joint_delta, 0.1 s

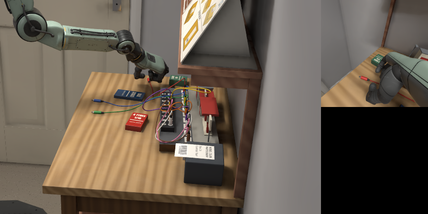R joints -15 11 71 21 -41 9, 620 247 31, -4 45 -89, 100 7 0, 24, tips 22 27 129, 22 86 130, 8 52 89, -13 48 80. Torso joints 794. Camera 402 -1720 866, 12 89 -44, 99 -11 5

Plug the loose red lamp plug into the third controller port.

R499499501497500503499t500501499i500497500m500500500r500500500
